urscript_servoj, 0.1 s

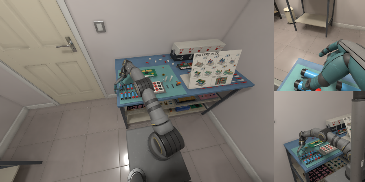R joints -14 65 -5 45 -139 -101 115, 468 195 71, -67 -12 -73, 1 99 -17, 46, tips 13 -1 105, 13 79 105, 5 37 62. Torso joints 487. Base. Camera 14 146 652, 60 -11 -80, -18 -98 0
servoj([-0.2397, 1.1281, -0.0888, 0.7852, -2.4277, -1.7560, 2.0089])
rq_move(109)
set_thumb([0.013, -0.001, 0.105])
set_index([0.013, 0.079, 0.105])
set_middle([0.005, 0.037, 0.062])
set_torso([0.487])
set_base([0.000, 0.000, 0.0000])

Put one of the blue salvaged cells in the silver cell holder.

servoj([-0.2426, 1.1692, -0.0946, 0.7862, -2.4246, -1.7220, 1.9810])
rq_move(157)
set_thumb([0.013, 0.010, 0.105])
set_index([0.013, 0.066, 0.105])
set_middle([0.005, 0.037, 0.063])
set_base([0.000, 0.000, 0.0002])
